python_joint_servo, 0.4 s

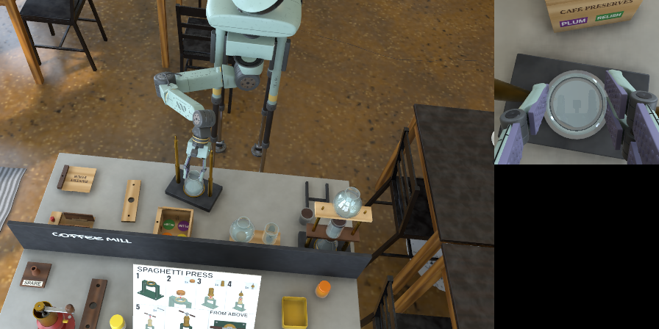R joints 81 83 -71 124 -110 90 48, 714 -168 135, 51 -9 -86, -17 -98 1, 50. Torso joints 618. Base. Camera 1779 -4 1730, -58 2 -81, -8 99 8
arm.servo_j([1.408, 1.447, -1.243, 2.159, -1.917, 1.568, 0.845])
arm.gripper.move(0.050)
torso.move(0.618)
base.move(0.000, 0.000, 0.000)

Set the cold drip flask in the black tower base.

arm.servo_j([1.411, 1.444, -1.246, 2.162, -1.920, 1.566, 0.846])
arm.gripper.move(0.066)
